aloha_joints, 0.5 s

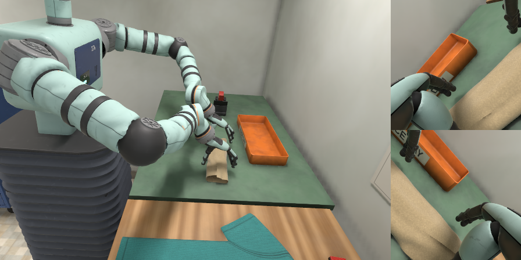R joints 69 40 -79 101 56 -86 111, 521 -79 860, 2 0 -100, 100 0 2, 81, tips 12 -11 103, 18 89 104, 4 90 105. L joints 80 40 -92 98 58 -76 116, 533 75 859, 2 0 -100, -100 0 -2, 81, tips 12 11 103, 18 -89 104, 4 -90 105. Torso joints 269. Base. Camera 416 -750 1357, 2 87 -49, 100 1 6
[1.398, 0.698, -1.605, 1.706, 1.020, -1.324, 2.016, 1.00, 0.012, 0.011, 0.103, 0.018, -0.089, 0.104, 0.004, -0.090, 0.105, 1.210, 0.703, -1.376, 1.760, 0.985, -1.494, 1.942, 1.00, 0.012, -0.011, 0.103, 0.018, 0.089, 0.104, 0.004, 0.090, 0.105, 0.269, 0.000, 0.000, 0.000]

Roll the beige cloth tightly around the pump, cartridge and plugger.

[1.348, 0.679, -1.614, 1.697, 0.956, -1.319, 2.042, 0.98, 0.012, 0.005, 0.105, 0.018, -0.085, 0.105, 0.004, -0.087, 0.106, 1.162, 0.681, -1.389, 1.740, 0.919, -1.472, 1.960, 1.00, 0.012, -0.007, 0.104, 0.018, 0.086, 0.105, 0.004, 0.085, 0.105, 0.269, 0.000, 0.000, 0.000]
